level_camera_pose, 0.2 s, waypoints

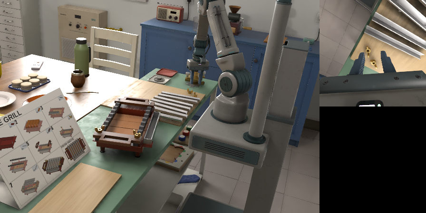R 250 688 1813, -1 100 -1, -97 -1 -24, 36. Base. Camera 802, 3 43 90, 100 -7 0
R562672703499600499403499476036 B500500500

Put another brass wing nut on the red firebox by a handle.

R565683710499600499403499476036
